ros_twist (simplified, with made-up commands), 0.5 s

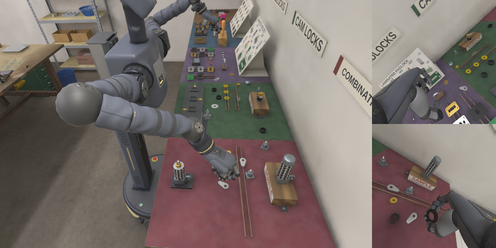R 413 -404 113, 0 0 -100, 97 -22 0, 32, tips 15 25 124, 23 71 126, 6 72 125, -10 42 56, -22 42 51. L 330 499 274, 0 0 -100, -99 10 0, 29, tips 16 -16 107, 16 -78 108, 6 -43 74, -10 -41 66, -21 -39 60. Camera 375 -871 753, -13 74 -66, 99 13 -5

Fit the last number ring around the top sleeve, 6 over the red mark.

right_twist: {linear: {x: -0.109, y: 0.018, z: 0.049}, angular: {x: -0.01, y: 0.00, z: 0.73}}
right_gripper: {position: 0.017}
right_thumb: {thumb_x: 0.002, thumb_y: 0.000, thumb_z: 0.000}
right_index: {index_x: 0.000, index_y: 0.000, index_z: 0.000}
right_middle: {middle_x: 0.000, middle_y: 0.000, middle_z: 0.000}
right_ring: {ring_x: -0.001, ring_y: 0.002, ring_z: 0.000}
right_little: {little_x: 0.000, little_y: 0.000, little_z: 0.000}
left_twist: {linear: {x: 0.000, y: 0.000, z: 0.000}, angular: {x: 0.00, y: 0.00, z: 0.00}}
left_gripper: {position: 0.029}
left_thumb: {thumb_x: 0.000, thumb_y: 0.000, thumb_z: 0.000}
left_index: {index_x: 0.000, index_y: 0.000, index_z: 0.000}
left_middle: {middle_x: 0.000, middle_y: 0.000, middle_z: 0.000}
left_ring: {ring_x: 0.000, ring_y: 0.000, ring_z: 0.000}
left_little: {little_x: 0.000, little_y: 0.000, little_z: 0.000}
